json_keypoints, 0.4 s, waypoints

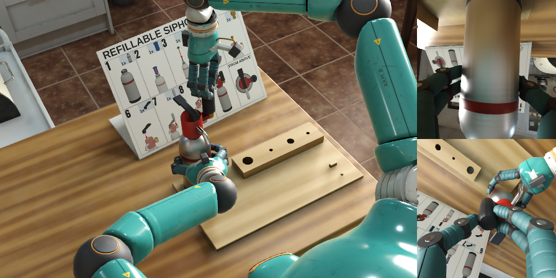R 530 -277 1143, -1 0 -100, -30 95 0, 19, tips 0 -18 145, 12 17 146, -12 19 146. L 537 -232 959, 74 -50 -44, 56 83 -1, 64, tips 0 45 145, 12 -36 147, -12 -36 146. Base. Camera -118 390 1916, 50 -50 -71, -75 -66 -6
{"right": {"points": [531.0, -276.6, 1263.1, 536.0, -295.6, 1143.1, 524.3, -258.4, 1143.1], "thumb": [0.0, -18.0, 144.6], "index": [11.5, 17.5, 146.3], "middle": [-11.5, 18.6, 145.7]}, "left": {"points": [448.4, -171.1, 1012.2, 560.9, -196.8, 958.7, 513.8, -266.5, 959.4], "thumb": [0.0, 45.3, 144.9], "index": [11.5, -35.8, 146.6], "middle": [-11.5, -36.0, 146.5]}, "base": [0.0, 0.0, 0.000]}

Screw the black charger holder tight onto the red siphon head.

{"right": {"points": [529.3, -276.5, 1262.9, 521.9, -287.0, 1143.0, 534.4, -266.7, 1142.8], "thumb": [0.0, -2.5, 138.5], "index": [11.5, 3.2, 140.6], "middle": [-11.5, 7.2, 141.8]}, "left": {"points": [448.1, -170.9, 1012.6, 556.3, -202.9, 959.0, 517.7, -260.2, 959.9], "thumb": [0.0, 7.4, 135.3], "index": [11.5, -4.0, 136.7], "middle": [-11.5, -5.2, 137.5]}, "base": [-0.2, 0.1, 0.000]}
